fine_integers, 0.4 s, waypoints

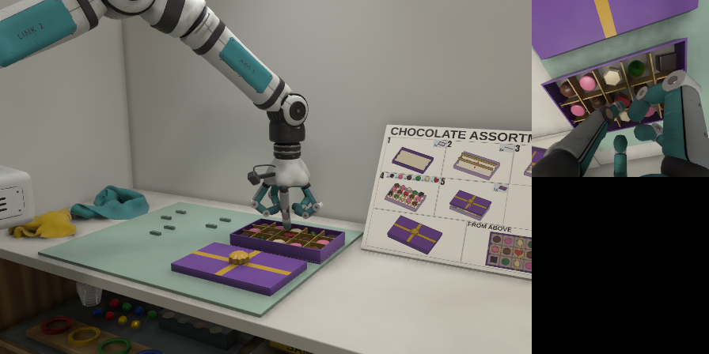R 682 -181 62, 0 0 -100, 87 49 0, 20, tips 0 -1 147, 26 -8 108, 16 22 108, -16 22 108, -26 -8 109. Base. Camera -159 -847 401, 74 64 -21, 65 -76 -1
68208,-18090,6150,-15832,-27097,-41,2026,0,-57,14688,2565,-806,10824,1561,2213,10846,-1564,2168,10819,-2571,-838,10872,0,0,0

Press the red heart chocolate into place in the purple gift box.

68772,-18132,5950,-15851,-27115,22,2012,0,15,14631,2578,-804,10816,1561,2150,10876,-1537,2197,10896,-2571,-835,10950,6,-23,-1
